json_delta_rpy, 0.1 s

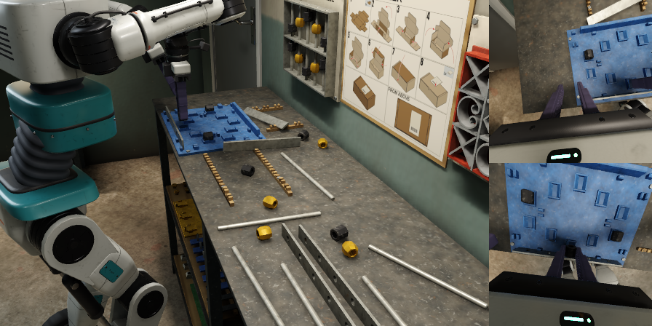R 405 13 60, 0 0 -100, -42 -91 0, 25. L 493 181 83, 34 -15 -93, -42 -91 0, 36. Base. Camera -365 -1151 552, 59 68 -43, 75 -67 -2

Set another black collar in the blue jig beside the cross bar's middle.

{"right": {"grip": 0.00}}
